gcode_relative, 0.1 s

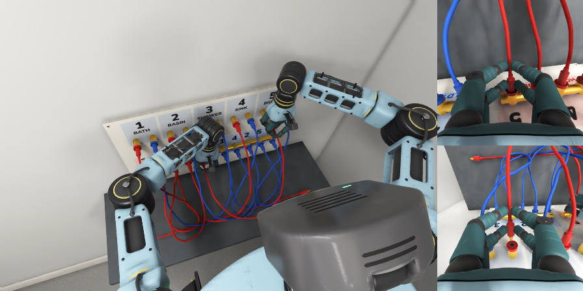R 504 -197 311, 1 0 -100, 3 100 0, 2, tips 19 -10 132, 19 8 132, -19 13 130, -19 -11 131. L 531 47 147, 2 11 -99, 7 99 11, 2, tips 19 8 131, 19 -10 132, -19 -9 130, -19 13 130. Base. Camera 53 144 970, 55 -18 -82, -29 -96 1

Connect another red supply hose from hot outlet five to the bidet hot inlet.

T1 G91 G1 X0.0 Y0.0 Z0.0 A0.0 B0.0 C0.0 S0.0
T2 G91 G1 X-1.0 Y0.0 Z0.2 A0.0 B0.0 C0.0 S0.0
T2 M100 (thumb) 0.0 19.1 7.0
T2 M100 (index) 0.0 -26.0 12.0
T2 M100 (middle) 0.0 -24.1 11.0
T2 M100 (ring) 0.0 22.0 11.0
